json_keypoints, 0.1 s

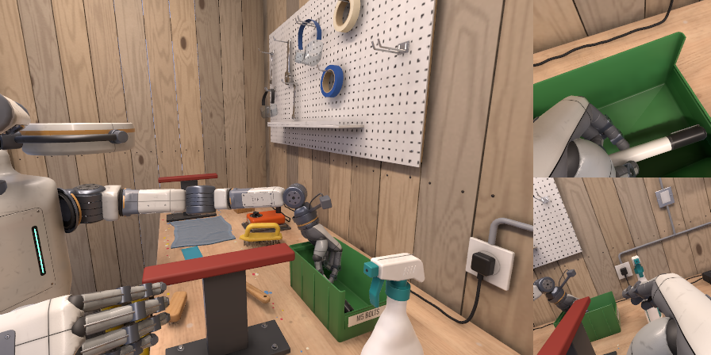R 450 -32 1127, -12 91 -41, 89 27 35, 96, tips 15 -12 123, 21 106 124, 4 106 125, -13 107 122, -28 104 102. L 605 403 955, 7 -49 -87, -63 -70 34, 4, tips 16 -34 124, 15 -61 125, 7 -45 63, -10 -43 56, -22 -42 51. Camera 745 -219 1342, -42 88 -20, 90 43 -2
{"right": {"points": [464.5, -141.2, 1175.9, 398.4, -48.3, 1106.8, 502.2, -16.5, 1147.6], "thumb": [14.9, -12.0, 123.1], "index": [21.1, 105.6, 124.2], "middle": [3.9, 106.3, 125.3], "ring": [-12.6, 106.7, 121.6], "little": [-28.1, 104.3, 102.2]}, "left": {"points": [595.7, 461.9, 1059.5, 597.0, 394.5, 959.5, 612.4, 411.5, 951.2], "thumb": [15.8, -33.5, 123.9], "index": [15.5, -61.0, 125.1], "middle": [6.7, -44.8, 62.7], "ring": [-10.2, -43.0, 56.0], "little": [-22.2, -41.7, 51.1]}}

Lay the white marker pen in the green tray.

{"right": {"points": [464.4, -141.2, 1175.2, 398.3, -48.3, 1106.1, 502.2, -16.5, 1147.0]}, "left": {"points": [595.5, 462.2, 1056.5, 597.9, 396.3, 955.7, 610.5, 410.2, 948.9], "thumb": [16.6, -40.6, 121.9], "index": [16.8, -53.9, 122.2], "middle": [6.7, -44.9, 62.7], "ring": [-10.4, -43.3, 55.9], "little": [-21.5, -41.0, 50.8]}}
